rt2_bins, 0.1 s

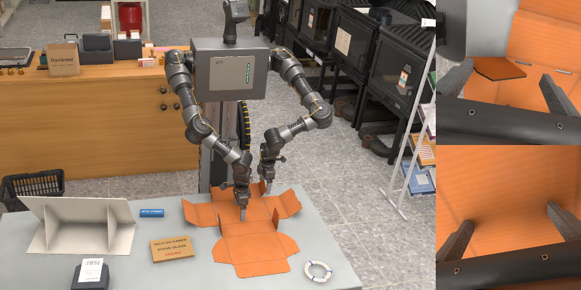R 477 -8 835, 0 0 -100, -100 -1 0, 108. L 390 134 905, -4 0 -100, 100 1 -4, 97. Base. Camera 2012 -449 2162, -83 18 -52, 18 98 4

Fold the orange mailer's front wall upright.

0 128 128 128 128 128 128 4 135 128 130 129 125 128 33 128 128 128
